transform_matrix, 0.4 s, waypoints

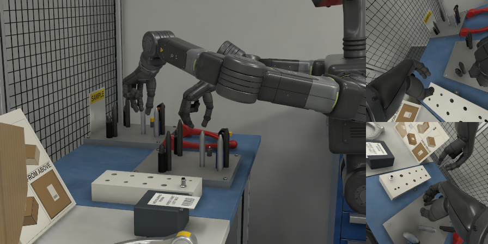R 459 73 191, -1 0 -100, 90 44 -1, 24, tips 15 27 124, 24 66 125, 6 66 125, -10 40 66, -21 39 59. L 603 148 244, 1 -1 -100, -76 65 -1, 32, tips 15 -23 124, 24 -70 126, 6 -70 125, -10 -40 66, -21 -39 59. Base. Camera 157 1599 562, 21 -95 -23, -98 -22 0
right matrix: -0.440 0.898 -0.009 0.459 0.898 0.440 -0.003 0.073 0.001 -0.010 -1.000 0.191; gripper: 0.024; thumb: 0.015 0.027 0.124; index: 0.024 0.066 0.125; middle: 0.006 0.066 0.125; ring: -0.010 0.040 0.066; little: -0.021 0.039 0.059
left matrix: -0.651 -0.759 0.008 0.603 -0.759 0.650 -0.011 0.148 0.003 -0.014 -1.000 0.244; gripper: 0.032; thumb: 0.015 -0.023 0.124; index: 0.024 -0.070 0.126; middle: 0.006 -0.070 0.125; ring: -0.010 -0.040 0.066; little: -0.021 -0.039 0.059
base: 0.000 0.000 0.000

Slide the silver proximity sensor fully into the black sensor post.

right matrix: -0.584 0.812 -0.002 0.461 0.812 0.584 0.000 0.192 0.001 -0.002 -1.000 0.148; gripper: 0.026; index: 0.024 0.068 0.125; middle: 0.006 0.067 0.125; ring: -0.010 0.041 0.066; little: -0.020 0.039 0.060
left matrix: -0.651 -0.759 -0.003 0.632 -0.759 0.651 -0.006 0.221 0.006 -0.002 -1.000 0.281; index: 0.023 -0.071 0.126; middle: 0.006 -0.071 0.125; little: -0.022 -0.039 0.059
